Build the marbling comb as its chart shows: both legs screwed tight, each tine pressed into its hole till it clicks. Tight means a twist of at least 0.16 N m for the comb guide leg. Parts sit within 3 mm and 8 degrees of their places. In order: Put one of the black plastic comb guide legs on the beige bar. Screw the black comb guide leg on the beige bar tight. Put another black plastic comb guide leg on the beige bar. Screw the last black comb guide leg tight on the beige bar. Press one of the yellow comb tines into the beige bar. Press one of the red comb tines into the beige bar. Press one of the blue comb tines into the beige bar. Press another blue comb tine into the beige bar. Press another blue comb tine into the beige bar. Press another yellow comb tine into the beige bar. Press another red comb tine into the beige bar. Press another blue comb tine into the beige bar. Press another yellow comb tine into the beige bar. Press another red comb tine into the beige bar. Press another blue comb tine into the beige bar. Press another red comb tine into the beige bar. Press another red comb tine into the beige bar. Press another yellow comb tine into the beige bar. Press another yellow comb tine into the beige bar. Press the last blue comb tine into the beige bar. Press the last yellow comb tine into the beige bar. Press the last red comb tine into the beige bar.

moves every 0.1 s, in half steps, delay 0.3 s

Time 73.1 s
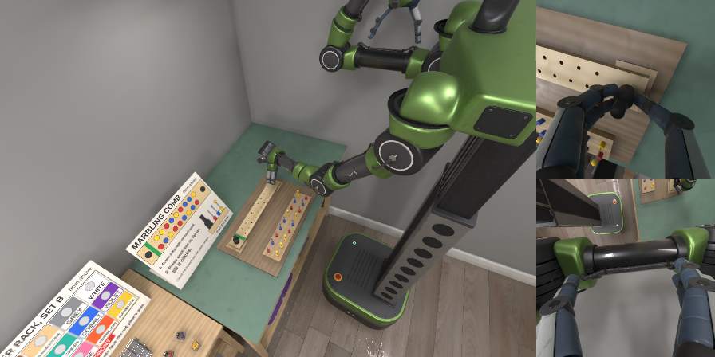C549 R598594480500600500416500555126t500425646i512574647m488574647e557618506 L483762470489598482548521585019t500518645i512482646m488483646e538685403

L504500494498652498500
L504500494498652498500
L501500492498652498500
L500500494498650498500
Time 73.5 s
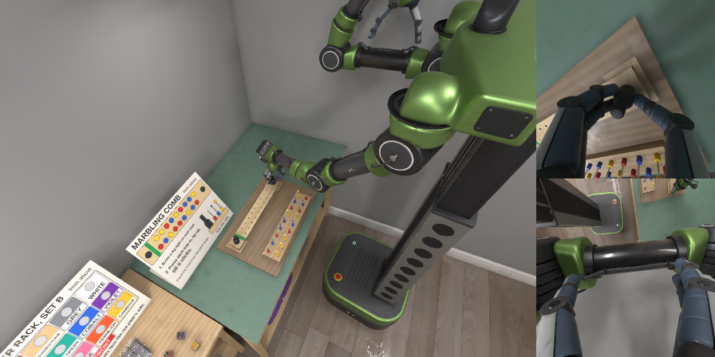C549 R598594480500600500416500555126t500425646i512574647m488574647e557618506 L483762470478598495595522523019t500518645i512482646m488483646e535682407

L500500494498650498500
L498500494498650500500
L498500496498652500500
L498500496498652500500
